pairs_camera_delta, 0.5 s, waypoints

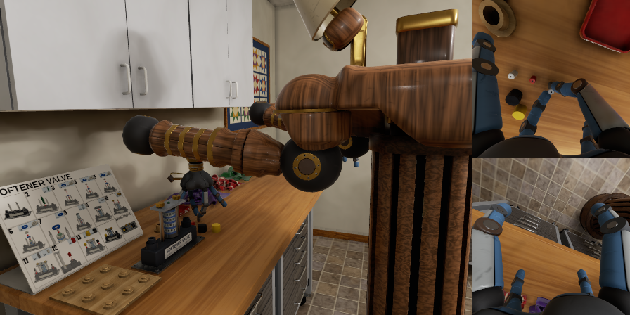R 499 21 1584, 3 99 15, -70 13 -71, 195, tips 0 -110 179, 109 0 179, 0 109 179, -109 0 179. L -156 227 1291, 3 99 15, -62 -10 78, 9, tips 0 14 178, 135 0 167, 0 -15 178, -133 0 168. Base. Camera 1411, -3 -99 -15

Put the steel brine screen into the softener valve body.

R: position x=+0 y=+0 z=+0 | L: position x=-38 y=-47 z=-64 rotation rx=+0.0 ry=+0.5 rz=+0.3 grip=-9 thumb thumb_x=+0 thumb_y=-6 thumb_z=-4 index index_x=-8 index_y=+0 index_z=+5 middle middle_x=+0 middle_y=+10 middle_z=-6 ring ring_x=+4 ring_y=+0 ring_z=+2 | base forward=+0 left=+0 turn_left=+0.0
